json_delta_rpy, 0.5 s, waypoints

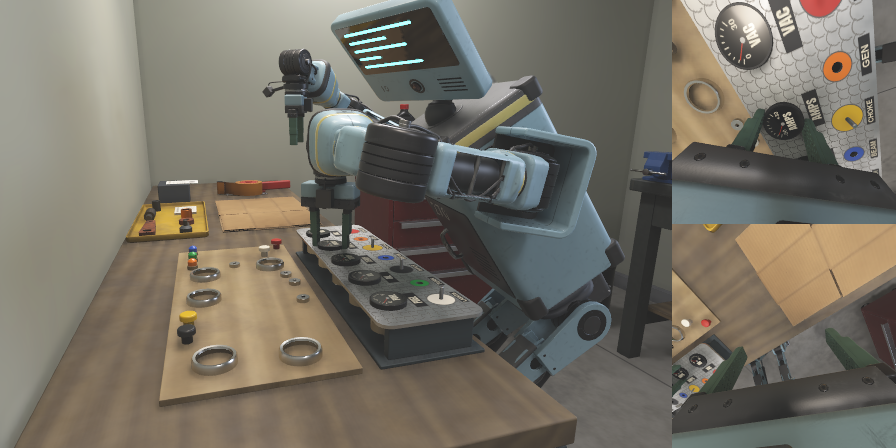R 448 -324 1077, 0 0 -100, -22 -98 0, 110. L 414 110 895, 0 0 -100, -89 46 0, 53. Base. Camera 544 1014 1152, -15 -96 -24, -99 15 0

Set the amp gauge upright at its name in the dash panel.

{"right": {"position": {"x": 0.2, "y": 0.5, "z": 0.4}}, "left": {"position": {"x": 0.0, "y": 0.0, "z": -1.1}, "grip": 0.61}, "base": {"forward": -0.1, "left": 0.2, "turn_left": 0.0}}
